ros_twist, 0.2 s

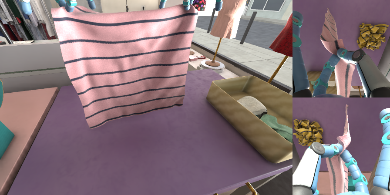R 538 -241 1181, -1 0 -100, -72 70 1, 0, tips 0 -6 120, 75 0 122, 0 6 120, -75 0 122. L 538 62 1184, 1 0 -100, 70 71 1, 0, tips 0 0 122, 75 0 122, 0 -12 121, -75 0 122. Base. Head -15 38. Camera 160 -22 1197, 76 -20 -62, -26 -97 0

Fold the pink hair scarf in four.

right_twist: {linear: {x: 0.000, y: 0.000, z: 0.000}, angular: {x: 0.00, y: 0.00, z: 0.00}}
right_gripper: {position: 0.000}
right_thumb: {thumb_x: 0.000, thumb_y: 0.000, thumb_z: 0.000}
right_index: {index_x: 0.000, index_y: 0.000, index_z: 0.000}
right_middle: {middle_x: 0.000, middle_y: 0.000, middle_z: 0.000}
right_ring: {ring_x: 0.000, ring_y: 0.000, ring_z: 0.000}
left_twist: {linear: {x: 0.000, y: 0.000, z: 0.000}, angular: {x: 0.00, y: 0.00, z: 0.00}}
left_gripper: {position: 0.000}
left_thumb: {thumb_x: 0.000, thumb_y: 0.000, thumb_z: 0.000}
left_index: {index_x: 0.000, index_y: 0.000, index_z: 0.000}
left_middle: {middle_x: 0.000, middle_y: 0.000, middle_z: 0.000}
left_ring: {ring_x: 0.000, ring_y: 0.000, ring_z: 0.000}
cmd_vel: {linear: {x: 0.000, y: 0.000}, angular: {z: 0.00}}
head: {pan: 0.00, tilt: 0.00}
